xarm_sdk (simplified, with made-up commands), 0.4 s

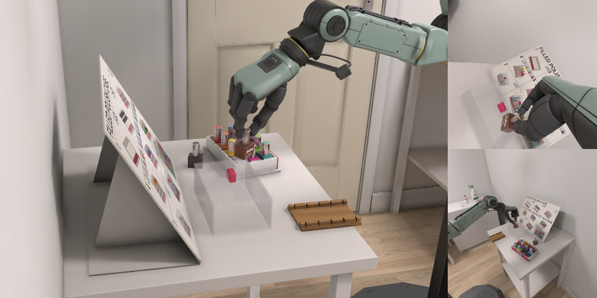R 556 75 159, 22 -21 -95, 91 39 13, 4, tips 19 39 148, 21 71 150, 8 54 76, -14 51 67. Base. Camera 865 1152 632, -22 -88 -42, -97 23 2
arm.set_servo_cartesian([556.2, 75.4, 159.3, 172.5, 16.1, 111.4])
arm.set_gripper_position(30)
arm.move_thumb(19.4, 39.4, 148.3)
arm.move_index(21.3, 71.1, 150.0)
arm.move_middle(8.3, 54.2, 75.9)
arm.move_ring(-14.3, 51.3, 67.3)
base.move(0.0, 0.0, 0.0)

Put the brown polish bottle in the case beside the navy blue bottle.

arm.set_servo_cartesian([532.6, 15.5, 158.8, 173.6, 18.4, 127.8])
arm.set_gripper_position(4)
arm.move_thumb(20.2, 47.8, 146.1)
arm.move_index(23.0, 63.0, 147.1)
arm.move_middle(8.3, 53.3, 76.4)
arm.move_ring(-14.3, 51.3, 67.2)
base.move(-0.2, 0.0, 0.0)
